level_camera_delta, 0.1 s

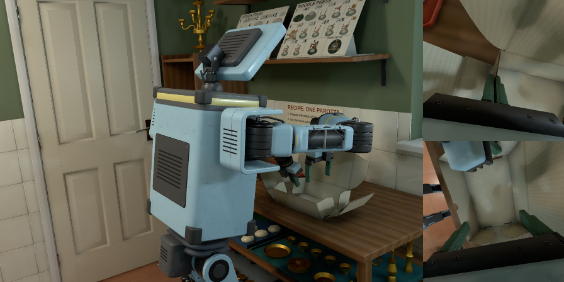R 398 510 1541, -5 100 8, 81 0 58, 109. L 340 589 1691, 40 88 28, 57 0 -82, 2. Base. Camera 650, -1 21 98, 100 7 0

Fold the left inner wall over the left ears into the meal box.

R530497460493499496500 L499508497499501502498 B500500500
